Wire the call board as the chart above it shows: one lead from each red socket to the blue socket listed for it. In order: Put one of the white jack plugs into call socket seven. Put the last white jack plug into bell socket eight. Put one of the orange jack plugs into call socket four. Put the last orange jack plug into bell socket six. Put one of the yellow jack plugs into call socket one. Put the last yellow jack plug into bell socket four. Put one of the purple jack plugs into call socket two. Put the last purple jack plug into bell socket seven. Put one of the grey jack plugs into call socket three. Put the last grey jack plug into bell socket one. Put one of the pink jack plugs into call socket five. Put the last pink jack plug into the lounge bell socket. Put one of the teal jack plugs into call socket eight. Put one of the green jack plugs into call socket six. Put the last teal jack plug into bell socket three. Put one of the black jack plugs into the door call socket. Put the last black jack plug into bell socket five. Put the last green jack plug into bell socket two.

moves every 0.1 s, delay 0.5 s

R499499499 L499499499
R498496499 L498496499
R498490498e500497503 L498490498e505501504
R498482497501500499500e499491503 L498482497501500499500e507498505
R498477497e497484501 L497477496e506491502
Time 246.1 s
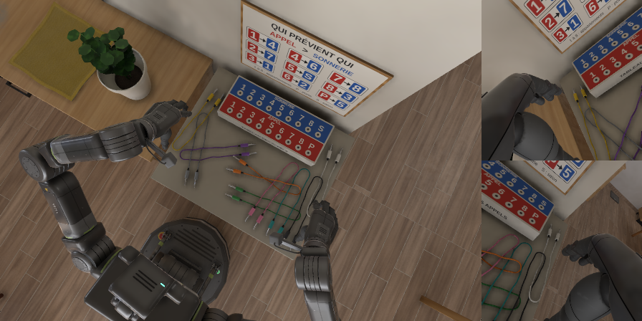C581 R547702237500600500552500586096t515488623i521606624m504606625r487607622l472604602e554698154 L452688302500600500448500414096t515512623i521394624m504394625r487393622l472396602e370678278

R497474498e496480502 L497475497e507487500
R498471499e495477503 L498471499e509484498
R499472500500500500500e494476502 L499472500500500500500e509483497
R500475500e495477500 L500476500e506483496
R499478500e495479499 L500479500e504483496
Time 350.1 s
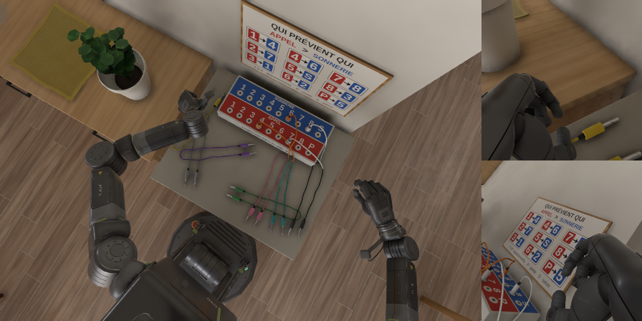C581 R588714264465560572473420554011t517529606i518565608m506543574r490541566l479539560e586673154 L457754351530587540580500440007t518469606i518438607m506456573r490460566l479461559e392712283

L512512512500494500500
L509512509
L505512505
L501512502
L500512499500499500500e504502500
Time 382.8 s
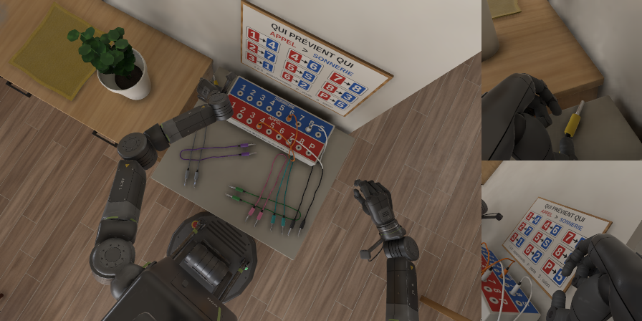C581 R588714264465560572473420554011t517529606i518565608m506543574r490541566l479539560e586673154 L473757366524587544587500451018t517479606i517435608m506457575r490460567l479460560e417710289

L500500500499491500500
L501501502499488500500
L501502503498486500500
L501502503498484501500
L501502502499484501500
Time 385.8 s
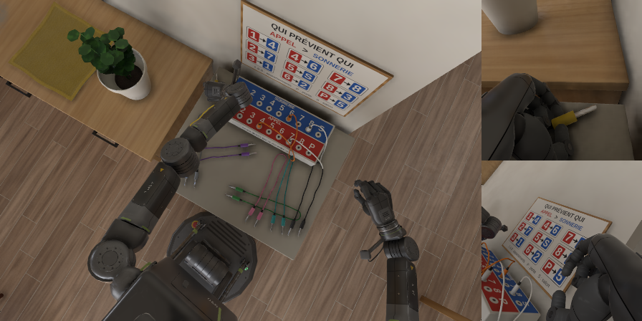C581 R588714264465560572473420554011t517529606i518565608m506543574r490541566l479539560e586673154 L473764369503589546600500493000t517464604i519442607m506457568r490460560l479460555e452705284

L501481499492515502500t503485492i503517489m500499498r499499498e477493509
L502480498492517502500t503489495i502513492m500499497l500499498e481492510
L503479498491518503500t503491496i502512493m500499498r500499499l500499499
L505480498491518503500t502492496i500511493m500499499r500498500
L506480498491518503500t503491496
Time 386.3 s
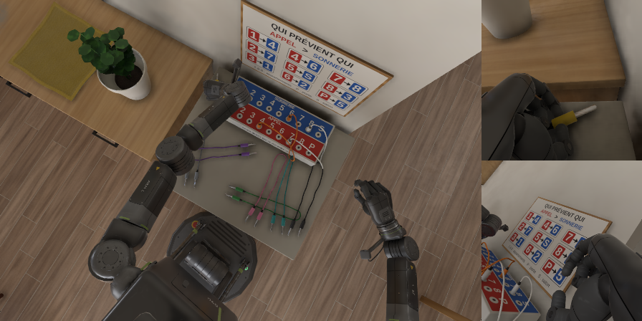C581 R588714264465560572473420554011t517529606i518565608m506543574r490541566l479539560e586673154 L474763369506591541599500485000t517464605i519442607m506457565r490459557l479459552e446706286

L505480498492518504500m500500501l500501501
L506480497492518505500
L507481497492518506500
L508482496493518506500
L509482496493517506500
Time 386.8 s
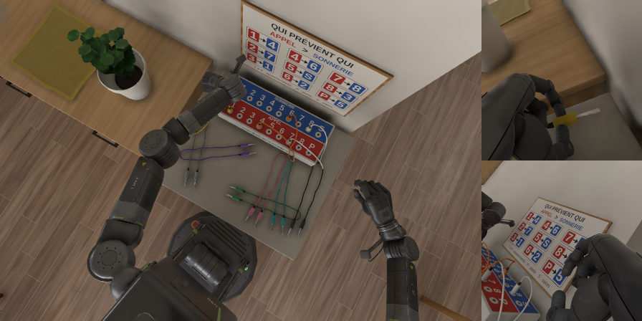C581 R588714264465560572473420554011t517529606i518565608m506543574r490541566l479539560e586673154 L476753368511597523590500456001t517465605i521442608m506455561r490457555l478457550e436702290

L510482496493518507500
L511482495494518507500
L511483494495518507500
L511483494495518507500
L512485494495517508500
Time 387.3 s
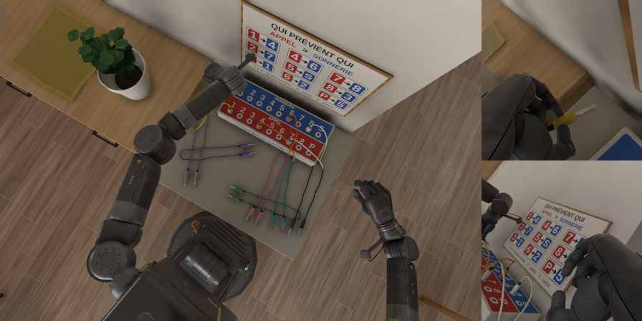C581 R588714264465560572473420554011t517529606i518565608m506543574r490541566l479539560e586673154 L479744366507600505570499428002t518465606i518442607m506455562r490456556l478458551e434697292

L513485493496517509500
L513485492496518509500
L513485492497518509500
L514486492497518509500e511488498
L515487492498518509500
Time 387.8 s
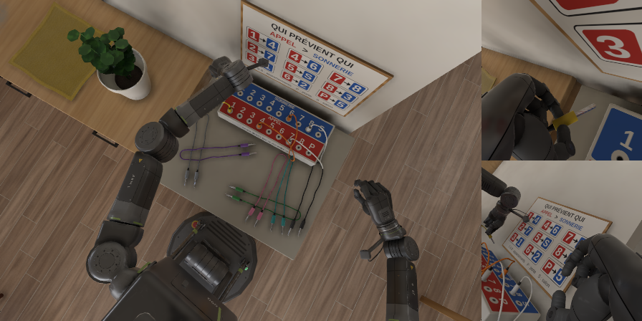C581 R588714264465560572473420554011t517529606i518565608m506543574r490541566l479539560e586673154 L485735363493600493543497410002t518465606i518442607m506455562r490456556l478458551e438691292

L514487492498518509500
L515488491499517509500
L516489490500518509500
L516490490500518509500
L515490489500518510500
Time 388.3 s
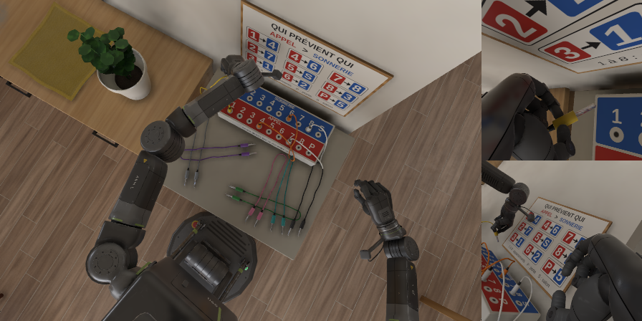C581 R588714264465560572473420554011t517529606i518565608m506543574r490541566l479539560e586673154 L491728360475597491515495401002t518465606i518442607m506455562r490456556l478458551e444686292

L516491489501517510500
L516492489502517509500
L516493489503518509500
L516494489503518509500
L516495489503518509500
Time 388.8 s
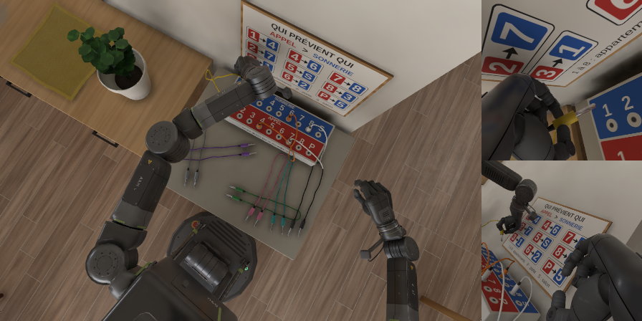C581 R588714264465560572473420554011t517529606i518565608m506543574r490541566l479539560e586673154 L500721356456590502479492403002t518465606i518442607m506455562r490456556l478458551e448683290

L516496488504518508500
L516498488505517508500e501499499
L515500488505517508500e502498500
L516501488506518507500
L515506488506518507500
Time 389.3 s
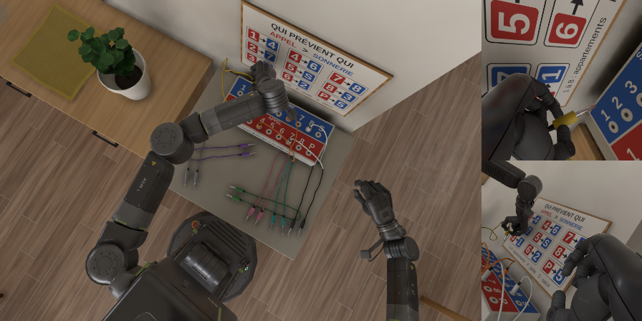C581 R588714264465560572473420554011t517529606i518565608m506543574r490541566l479539560e586673154 L509717351444580522450489414002t518465606i518442607m506455562r490456556l478458551e451682289

L513510489507517507500
L510513491507517506500
L506516493507518506500
L502519495508518506500
L499521497508518505500
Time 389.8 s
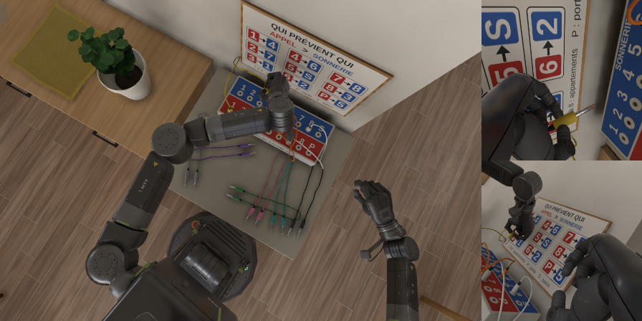C581 R588714264465560572473420554011t517529606i518565608m506543574r490541566l479539560e586673154 L519717346444568548427486433002t518465606i518442607m506455562r490456556l478458551e451682289

L497519499508516504500
L496517499508514503500
L497514499506512502500
L497511499505510502500
L498506499503506501500
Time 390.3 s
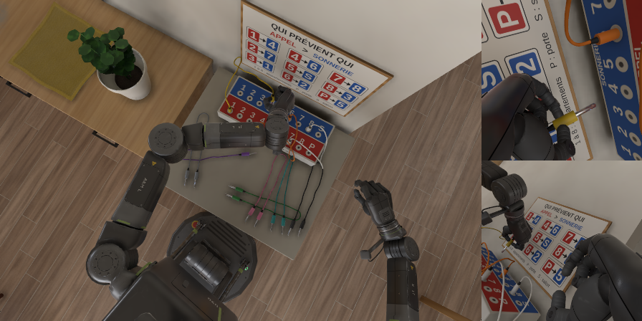C581 R588714264465560572473420554011t517529606i518565608m506543574r490541566l479539560e586673154 L525724342456553573411483459002t519465606i518442607m506455562r490456556l478458551e446687291

L499503499
L499500500500501500500
hold
hold
hold
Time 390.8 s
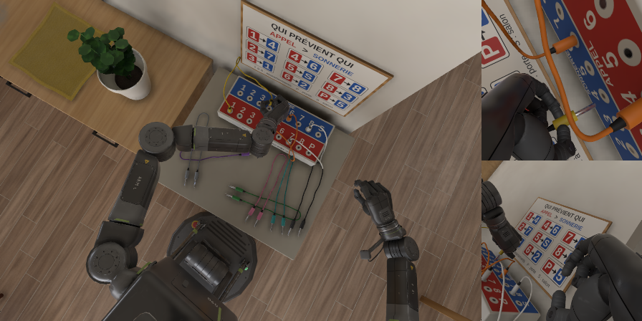C581 R588714264465560572473420554011t517529606i518565608m506543574r490541566l479539560e586673154 L524732343472541587404481478002t519465606i518442607m506455562r490456556l478458551e438691293

hold
L498498500
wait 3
L500500499501500496500e500500500
L501502498501500493500
L500504498501500495500
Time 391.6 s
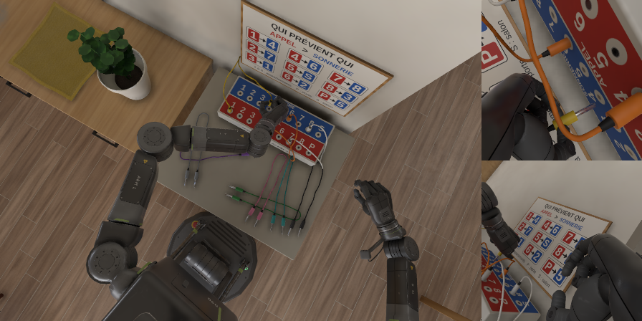C581 R588714264465560572473420554011t517529606i518565608m506543574r490541566l479539560e586673154 L524733342476539589404481482002t519465606i518442607m506455562r490456556l478458551e436692293

L500505499
L499505500
L499506499
L498504499
hold
hold
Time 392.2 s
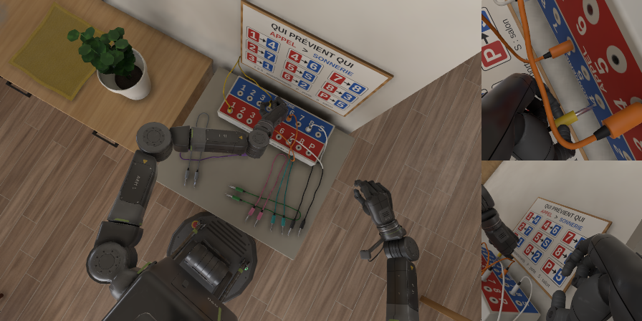C581 R588714264465560572473420554011t517529606i518565608m506543574r490541566l479539560e586673154 L525735342478540589403487482002t519465606i518442607m506455562r490456556l478458551e436693293

hold
L499502500
L499506500
L498508500
L498508500t500489495i502512494
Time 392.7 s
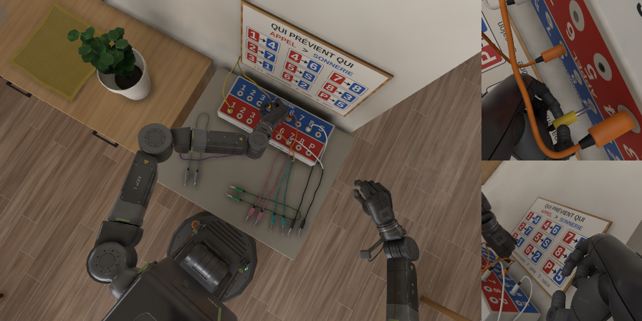C581 R588714264465560572473420554011t517529606i518565608m506543574r490541566l479539560e586673154 L525737342478540589403487482002t519465606i518442607m506455562r490456556l478458551e436694292

L497509499t501486493i503514492
L497510499t501484491i503516490
L496510499t502481489i504518488
L496512499t503480488i505521486
L496514500t504478487i505523484
L496514500t504477486i506524483
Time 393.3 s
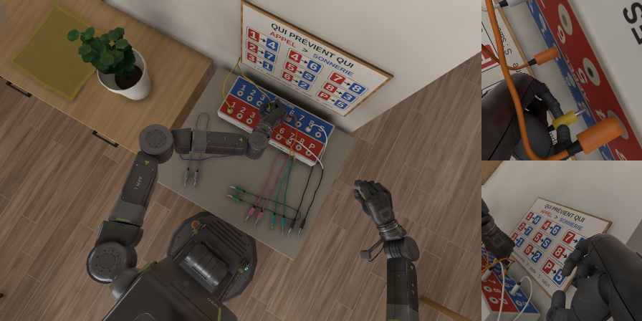C581 R588714264465560572473420554011t517529606i518565608m506543574r490541566l479539560e586673154 L525740342478540589402488482002t518465605i518442607m506455562r490456556l478458551e436696292

hold
L495509499
hold
hold
L497504500
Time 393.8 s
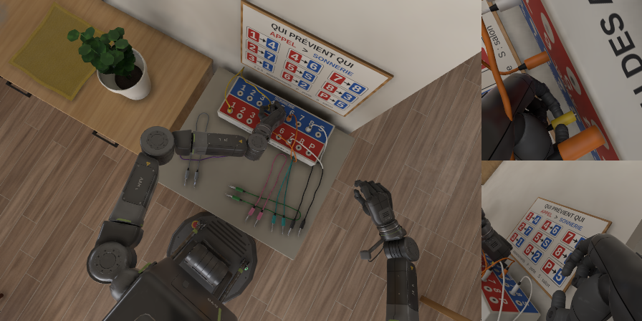C581 R588714264465560572473420554011t517529606i518565608m506543574r490541566l479539560e586673154 L525744342478540589402488482001t517464605i518442608m506455562r490456556l478458551e436698291

L498499500
L498498500t503484491i504518488m500501503r500501502l501500501
Lt501496498i501505496m500502507r500502506l501501503
L498499500t500506502i500495499m500500508r500504507l501502507
Lt499508502i499493500m500500509r500502507l500502504
Lt499508502i499493500r500501505
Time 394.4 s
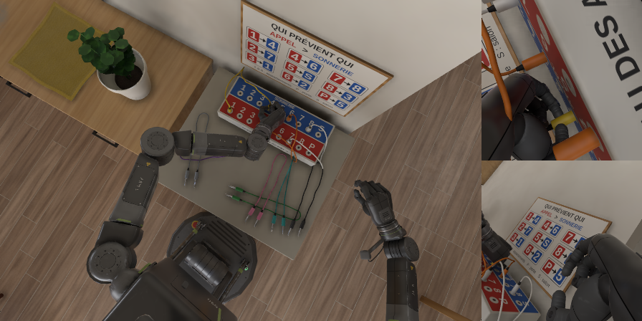C581 R588714264465560572473420554011t517529606i518565608m506543574r490541566l479539560e586673154 L525744342479540589402488482000t517463605i518442608m506455562r490456556l478458551e436698291

Li499496500r500500502l500500502
Lt500501500i500499500r500500502
L499498499t500499499i500501500r500500501l501500502
L500493496
L501488492i500501500l501500501e502493501
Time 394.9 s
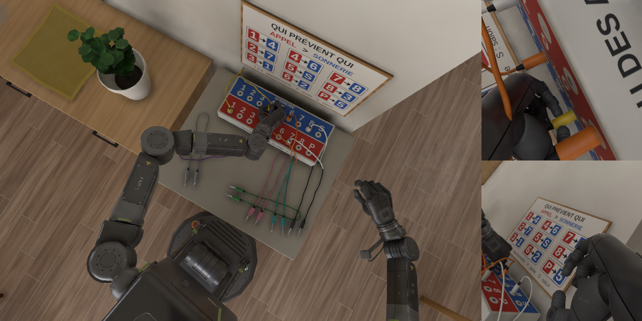C581 R588714264465560572473420554011t517529606i518565608m506543574r490541566l479539560e586673154 L524744342478540589403487482007t518468606i518437607m506456571r490460563l478461556e436698291

L502483489e502491502
L502481487l500500501e502491502
L501484488
L501487492
L500493496
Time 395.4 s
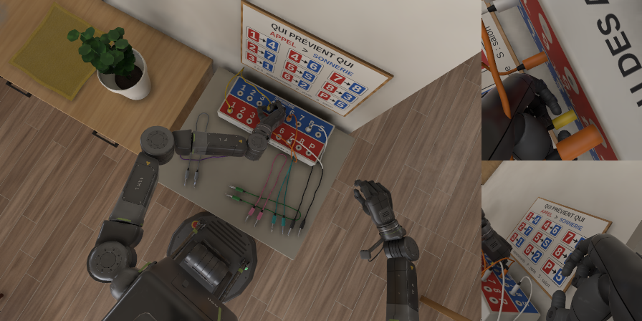C581 R588714264465560572473420554011t517529606i518565608m506543574r490541566l479539560e586673154 L524743341478540589403487482012t517472606i517434608m506456574r490460566l479461559e436698291

L499497498
hold
hold
L498491492
L498482484498498499500
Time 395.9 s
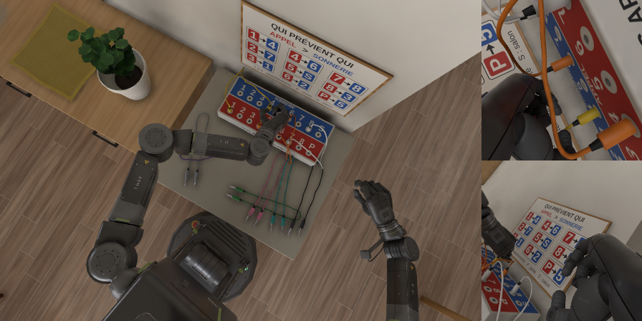C581 R588714264465560572473420554011t517529606i518565608m506543574r490541566l479539560e586673154 L526735336478540589402487482011t517471606i517434608m506456574r490460566l479461560e436694292

L495478480493493497500
L491480479487489496500
L488482480484486494500
L485485482483484493500
L483488482483483492500
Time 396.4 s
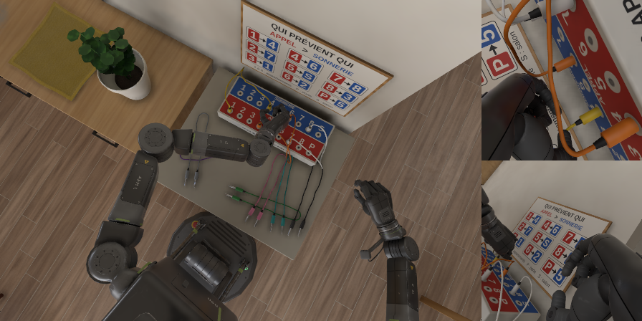C581 R588714264465560572473420554011t517529606i518565608m506543574r490541566l479539560e586673154 L526734334478540589403487482011t517471606i517434608m506456574r490460566l479461560e436693293

L481491483484483491500e496497501
L479493483484483490500
L478494485485483489500
L478498485485483488500
L478500485486483488500
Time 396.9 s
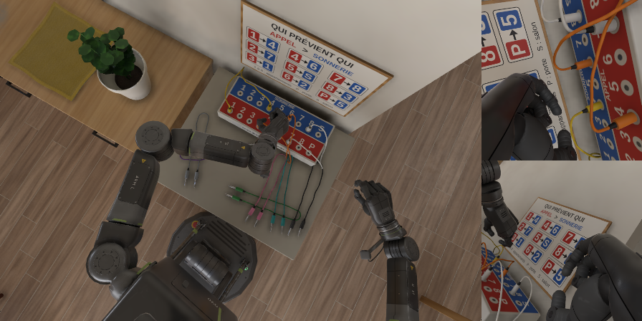C581 R588714264465560572473420554011t517529606i518565608m506543574r490541566l479539560e586673154 L521725323466561572407490465011t517471606i517435608m506456574r490460566l479461560e437690293

L477503485487483487500
L477505486488483486500
L477508486489483485500
L478510487490483485500
L479514488490483485500e471512497
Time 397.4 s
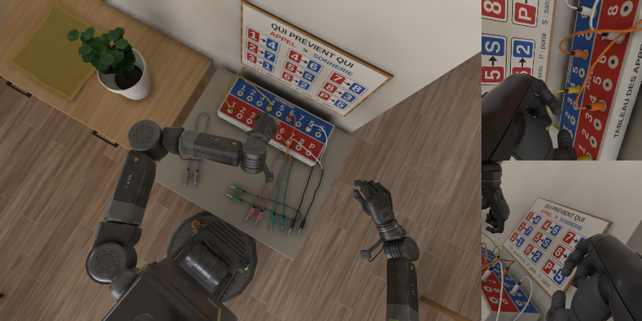C581 R588714264465560572473420554011t517529606i518565608m506543574r490541566l479539560e586673154 L510722313464584540420494440011t517471606i517435608m506456574r490460566l479461560e431691294

L480516488491483484500e469514495
L482519489492483483500e469517492
L485521490493483483500
L488523492494483483500
L491525493495483482500
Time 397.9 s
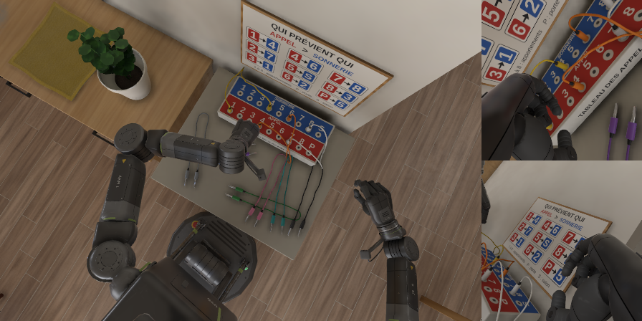C581 R588714264465560572473420554011t517529606i518565608m506543574r490541566l479539560e586673154 L499727304481598511442498419011t517471606i517435608m506456574r490460566l479461560e419699293

L494526494496483482500
L496526495497484483500
L498524497498485484500
L500521498499487485500
L501517498500489488500
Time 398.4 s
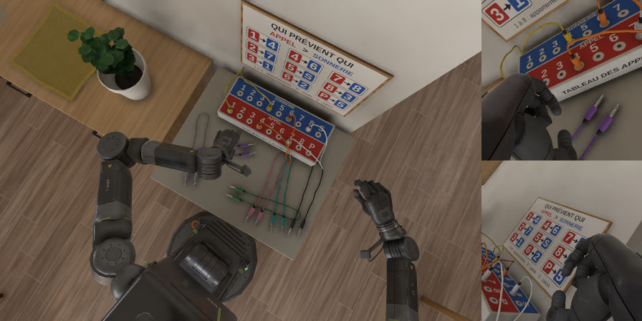C581 R588714264465560572473420554011t517529606i518565608m506543574r490541566l479539560e586673154 L493736298509600496467499406011t517471606i517434608m506456574r490460566l479461560e402707288

L501512498500492491500
L501506499500495495500
hold
hold
hold
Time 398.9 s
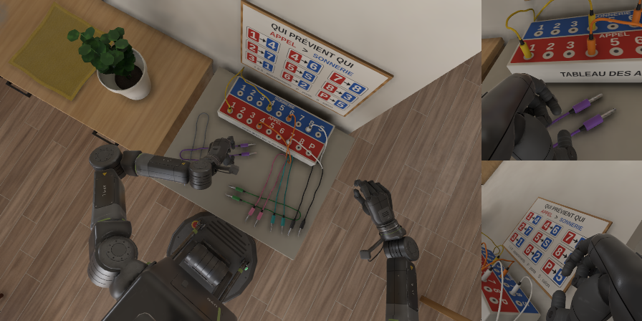C581 R588714264465560572473420554011t517529606i518565608m506543574r490541566l479539560e586673154 L492751296543590499498500400011t517471606i517435608m506456574r490460566l479461560e392717280

L506502500e508501502
L514506501500499500500e517506501
L519509501500498500500
L518512500
L513512499501499500500
